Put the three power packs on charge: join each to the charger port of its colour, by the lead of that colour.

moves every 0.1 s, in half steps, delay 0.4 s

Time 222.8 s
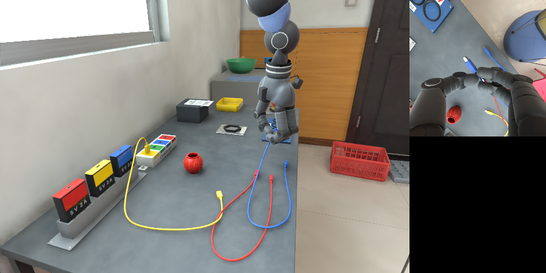C524 R543576414501599512542511410000t500491658i515507660m485511659e570447496

R502380502483498506500e605436549
R499382506481498506500e621458551
R489392527479498506500e645480554
R480408548479498506500
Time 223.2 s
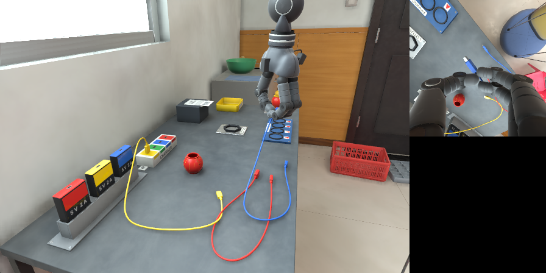C524 R543557413497600505542506410000t500491658i515507660m485511659e576431500

R469432569477498507500
R459460588477498509500
R455482603475498509500
R450492611472498511500e613526512
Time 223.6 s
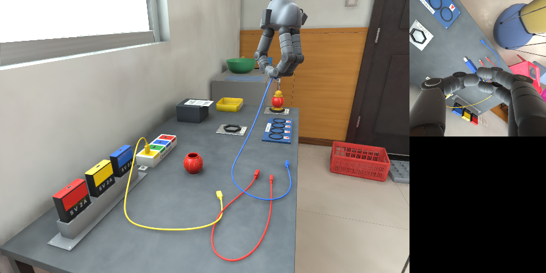C524 R541533418492599490544495410000t500491658i515507660m485511659e601421511

R448498617472498511500
R444498614472498513500
R439500607472498513500
R435498607472498513500
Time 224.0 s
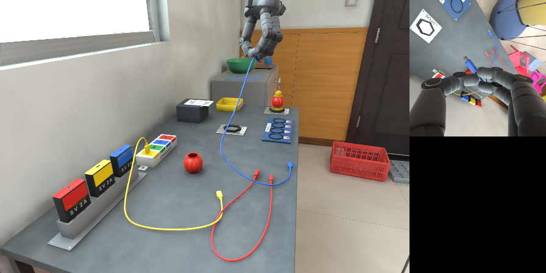C524 R532525438487595472546481413000t500491658i515507660m485511659e631424517

R427500602472500513500e476512499
R418500593472500513500e450508500
R407500571472500513500e424510495
R394500542472500513500
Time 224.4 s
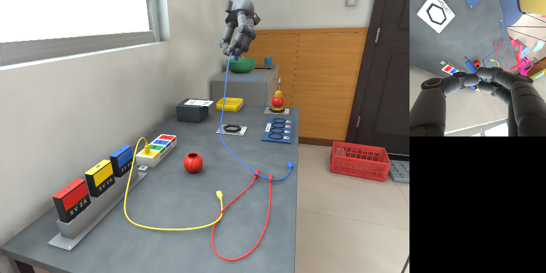C524 R519525463480585451550466421000t500491658i515507660m485511659e643428518

R391500503472498513500
R394500457474500513500
R409500420474500513500
R430500397474500513500
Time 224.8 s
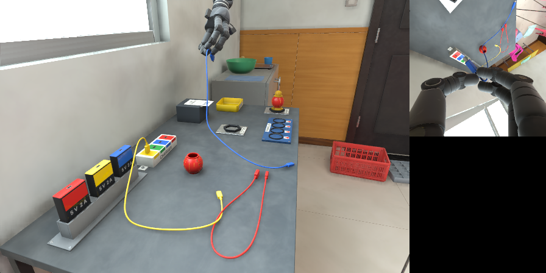C524 R500525482474569433555453430000t500491658i515507660m485511659e632430518

R444500384474500511500
R452500377474500511500e471570486
R457518386474502511500
R462556413477502509500
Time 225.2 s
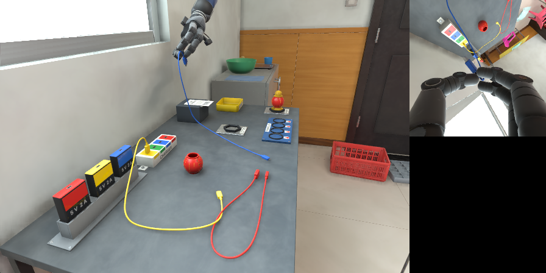C524 R477525472470552420561445442000t500491658i515507660m485511659e613439515

R467590444479500508500
R472614468481500508500
R478620483483502508500
R483612488485502506500
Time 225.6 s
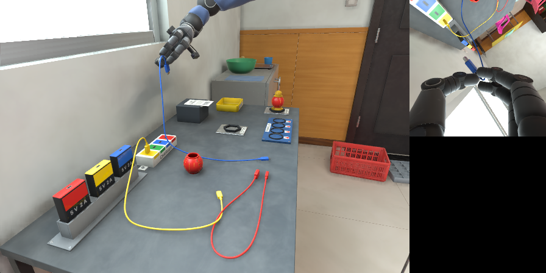C524 R467528449467534412565441453000t500491658i515507660m485511659e607453512

R485594488490502503500
R487574488
R491556489
R493538493
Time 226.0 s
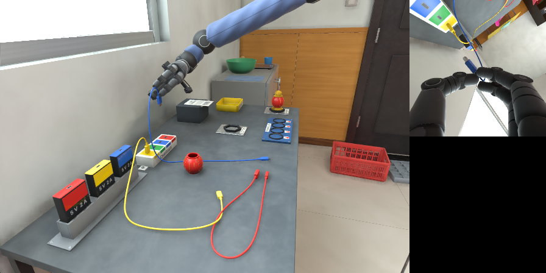C524 R460553445467520408569439462000t500491658i515507660m485511659e596473504

R497522496
hold
hold
hold
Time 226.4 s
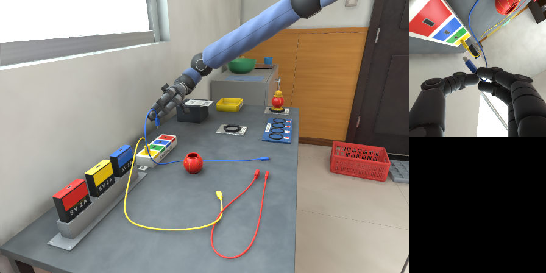C524 R458569444466517407569438464000t500491658i515507660m485511659e589485496

hold
hold
hold
hold
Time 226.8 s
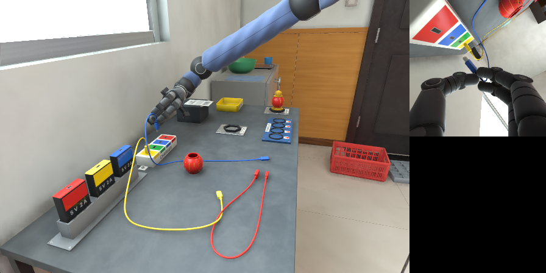C524 R457571444466517408569438463000t500491658i515507660m485511659e588487495

hold
R502508496
R502518498500500498500
R502522498498498496500
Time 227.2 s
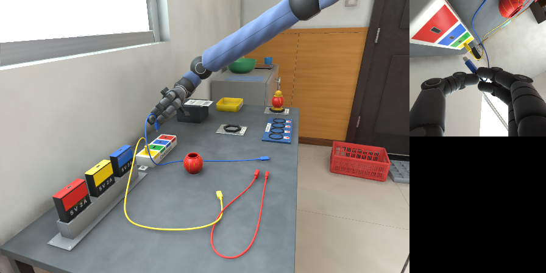C524 R457571444466517408569438463000t500491658i515507660m485511659e588487495

R502522498
R500520496500500498500
R502516498500500498500
R502510498
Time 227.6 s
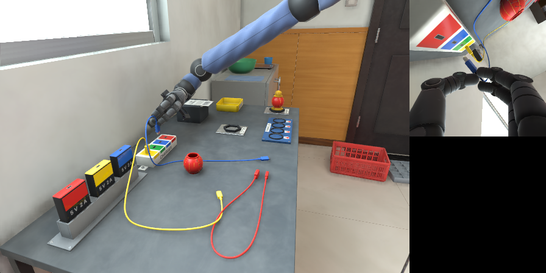C524 R457573444466517407569437463000t500491658i515507660m485511659e587488494

R502508498
R500506498
R500506496
R502504496
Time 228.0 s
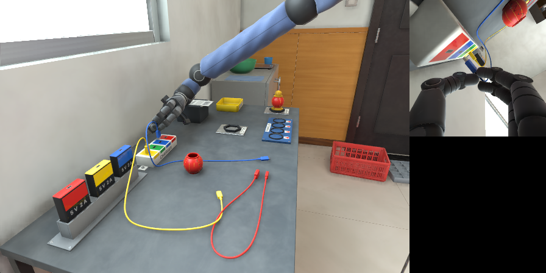C524 R457578444467517407568436464000t500491658i515507660m485511659e584490491

R502504498
R502504500502500500500
R502504500502500498500
R502506502502500498500m500499500
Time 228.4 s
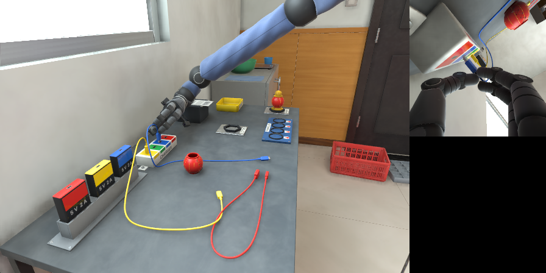C524 R457580444467517407568436464000t500491658i515507660m485511659e583492490

R502508502504500498500
R504508500
R504510498
R502512496502500500500
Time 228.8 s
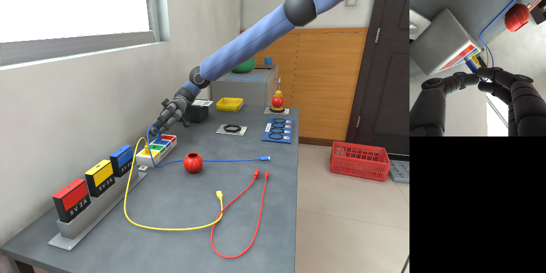C524 R457581444467518407568436464000t500492658i515507660m485512659e582492490

R502514496i500495498
R502514496t500501499m500498499
R502514496
Rt500502499i500492497m500497498
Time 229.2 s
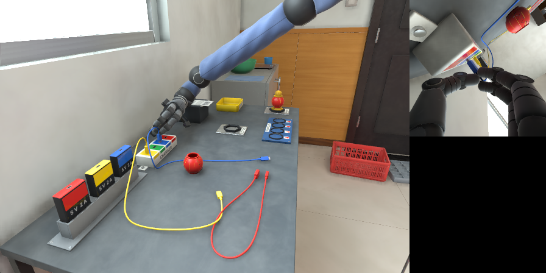C524 R457582445467520408567436463000t500492657i515509660m485512659e582491489

R505512495
hold
Rt500503498i500490496m500496498
hold
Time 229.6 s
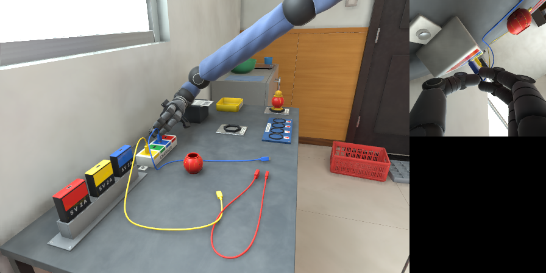C524 R457583445468520408567436462000t500493657i515511661m485512660e581491489

hold
R502504496t500504498m500495498
Ri500489495
hold
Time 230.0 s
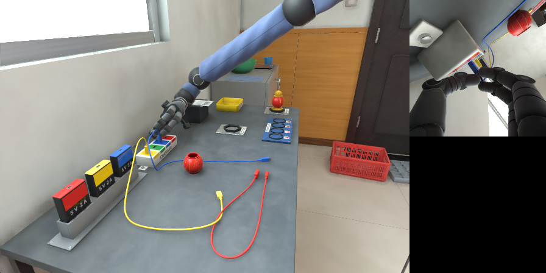C524 R457584445468520408567436462000t500493657i515511661m485512659e581492489

Rt500505497i500488495m500496498
hold
Rt500506496i500487494m500495497
hold
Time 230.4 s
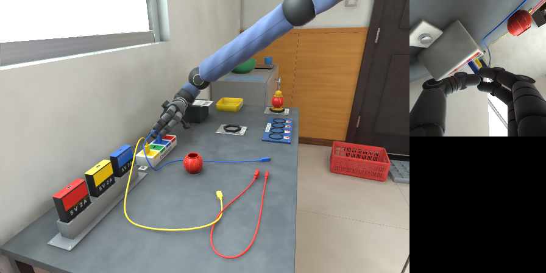C524 R457584445468520408567436462000t500494657i515511661m485510659e581492489

Rt500507495i500486493m500495497
hold
hold
R502502496t500509494i500485492m500495497
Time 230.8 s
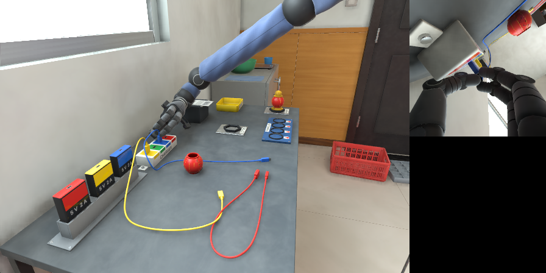C524 R457584445468520408567436462000t500494657i515511661m485508658e581492489

R504500497
R504498498
R504496498t500510494i500484492m500495497
R504494498
R502492498t500511492i500483491m500495497
hold
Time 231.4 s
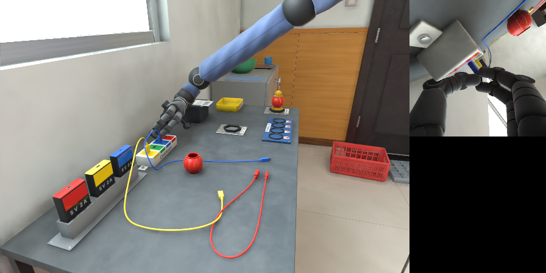C524 R458584445468520408567436462000t500494657i515510661m485506657e581491489

Rt500513491i500483490m500494496
hold
hold
Rt500511492i500484491m500496497
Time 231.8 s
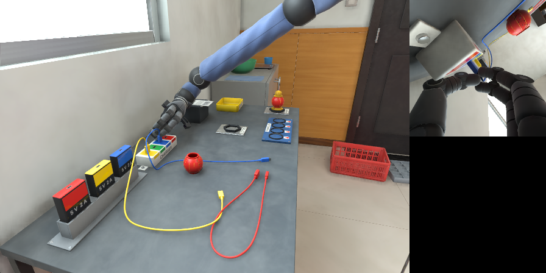C524 R458584445468520408567436462000t500494657i515509661m485505657e582491489

Rt500505495i500491494m500501499
Rt500493500i500503497m500509502
Rt500486501i500510498m500514503
Rt500485502i500512500
Rt500491502
Ri500504501
R502498496i500501500
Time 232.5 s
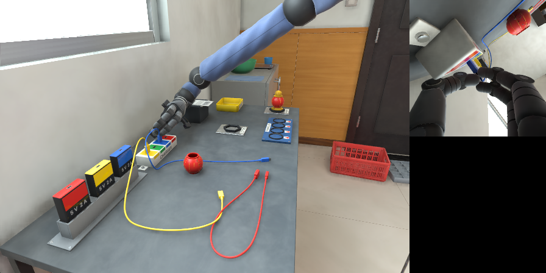C524 R458583445467520408567436462000t500490657i515510659m485510658e582491489

hold
hold
Rt500501499
hold
hold
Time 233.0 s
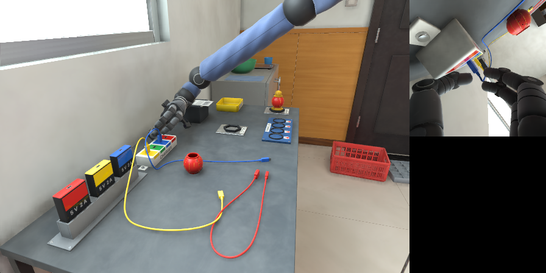C524 R458583445467520408567436462019t500478659i515520660m485519660e582491489

R505488509
R509478521t500503499i500497499m500498499
R516464534t500501500i500498500m500499500
R517450538t500504499i500497499m500497499
R517422526504500498500t500499500i500500501m500500501
R520402502509500495500t500499501
R539408477517502490500
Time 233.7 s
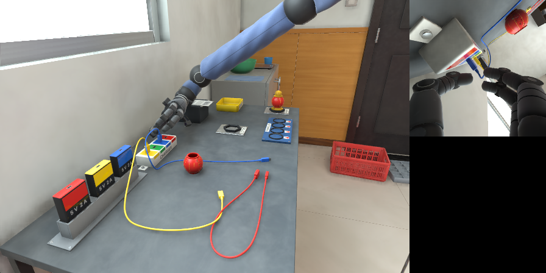C524 R459581447467520408567436462017t500480658i515520660m485519660e583490491

R562424453526502489500
R582448437534500486500
R596472427538500483500
R598488421543502479500
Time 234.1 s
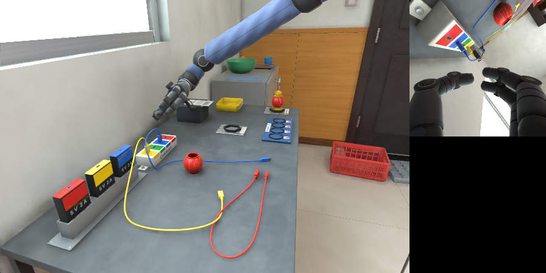C524 R462566453467524409566437460015t500481658i515518660m485518660e591478500

R598494421547502478500e534438518
R598494419551502478500e511442511
R599496417553502476500e486452502
R601496418553504476500e462460495
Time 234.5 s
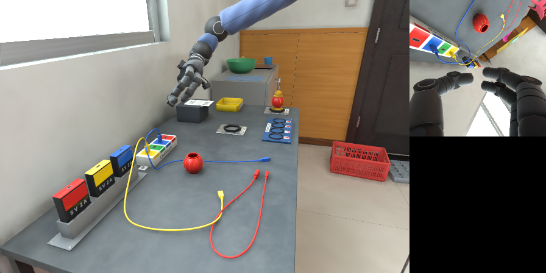C524 R479555441469548418559442444015t500480659i515518660m485518660e609460511

R598494419553504476500e431466486
R594500421551502478500e400472474
R586502426547502480500e376472461
R578516435543504481500
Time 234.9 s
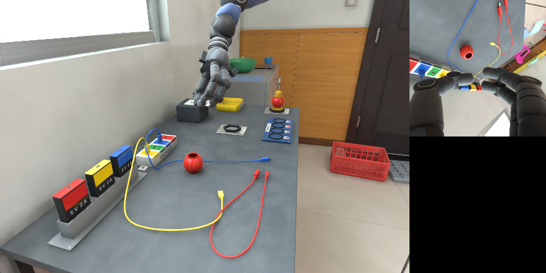C524 R500555424477579443548458423015t500480659i515518660m485518660e614448514

R565534445538504484500
R556550452534502486500
R543572463530502488500
R525590473530504488500e381548417
